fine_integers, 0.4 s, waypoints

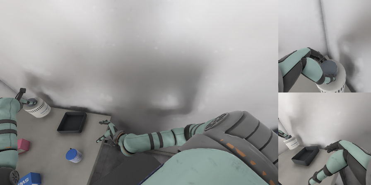R 379 0 893, 42 80 -42, 88 -47 0, 81, tips 13 -10 103, 18 89 104, 3 90 105. L 719 273 954, 43 -38 -82, -66 -75 0, 39, tips 13 -13 105, 18 -65 105, 3 -65 105. Base. Camera 85 -43 1461, 55 -38 -75, -54 -84 3
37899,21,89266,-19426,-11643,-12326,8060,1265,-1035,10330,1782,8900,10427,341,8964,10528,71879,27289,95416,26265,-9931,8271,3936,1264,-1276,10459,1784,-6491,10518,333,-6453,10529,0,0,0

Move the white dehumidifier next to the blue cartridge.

37873,-1,89256,-19428,-11648,-12329,8060,1258,-1032,10331,1784,8896,10429,337,8961,10529,65435,23090,98764,26256,-9849,8320,2416,1547,-4569,9459,1689,-4295,9921,429,-5158,10132,-12,-10,-12
